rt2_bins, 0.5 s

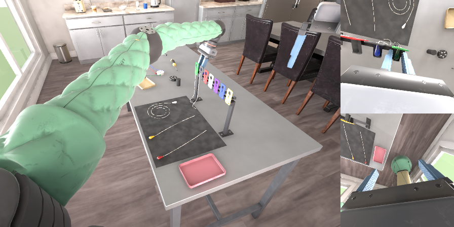R 640 -34 488, 0 0 -100, 0 -100 0, 110. L 1030 421 229, -27 21 -94, 60 80 1, 24. Camera 140 48 658, 66 43 -62, 54 -84 -1

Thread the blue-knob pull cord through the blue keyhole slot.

0 128 128 128 128 128 128 0 131 126 139 128 128 128 210
